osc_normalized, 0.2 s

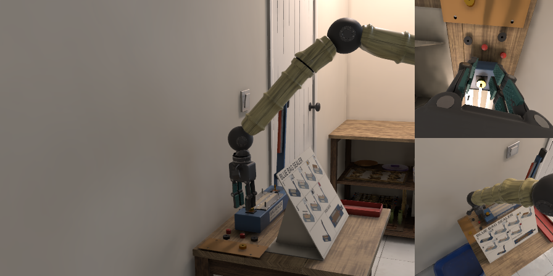R 841 -554 118, -5 -2 -100, 58 -81 -1, 35. Base. Camera 1433 1053 691, -27 -94 -19, -96 28 -3

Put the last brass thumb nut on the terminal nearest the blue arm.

[0.144, 0.250, -0.087, -0.023, 0.029, 0.087, 0.37, 0.000, 0.000, 0.000]
